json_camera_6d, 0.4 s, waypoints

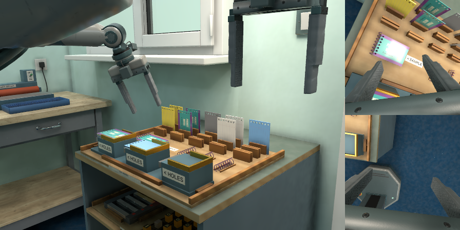R 170 -56 530, 3 97 22, 69 14 -71, 128. L -93 -32 1063, 37 86 35, 92 -27 -30, 86. Base. Camera 360, -3 -97 -23
{"right": {"position": [0.170, -0.056, 0.530], "rotation": [0.725, -0.175, 0.667, 0.688, 0.144, -0.711], "gripper": 0.128}, "left": {"position": [-0.093, -0.032, 1.063], "rotation": [0.164, -0.431, 0.887, 0.915, -0.269, -0.300], "gripper": 0.086}, "base": [0.000, 0.000, 0.000]}

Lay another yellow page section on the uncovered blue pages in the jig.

{"right": {"position": [0.170, -0.057, 0.530], "rotation": [0.725, -0.175, 0.667, 0.689, 0.145, -0.711], "gripper": 0.128}, "left": {"position": [-0.064, -0.042, 1.159], "rotation": [0.468, -0.790, 0.396, 0.725, 0.086, -0.684], "gripper": 0.086}, "base": [0.000, 0.000, 0.000]}
